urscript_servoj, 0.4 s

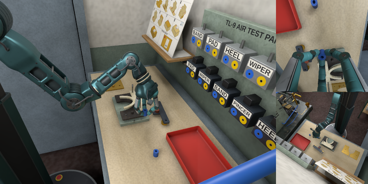R joints -23 24 102 -26 -93 -147, 518 130 126, -1 0 -100, -94 34 0, 17, tips 0 -17 152, 14 8 152, -14 8 152. Torso joints 749. Base. Camera 519 -482 655, -5 82 -57, 100 7 1
servoj([-0.3943, 0.4130, 1.7718, -0.4490, -1.6295, -2.5633])
rq_move(226)
set_thumb([0.000, -0.017, 0.152])
set_index([0.014, 0.008, 0.152])
set_middle([-0.014, 0.008, 0.152])
set_torso([0.749])
set_base([0.000, 0.000, 0.0000])

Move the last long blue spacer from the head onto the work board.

servoj([-0.3660, 0.3342, 1.5991, -0.4445, -1.3885, -2.4774])
rq_move(252)
set_thumb([0.000, -0.011, 0.149])
set_index([0.006, 0.003, 0.148])
set_middle([-0.005, 0.003, 0.148])
set_base([0.000, 0.000, -0.0002])
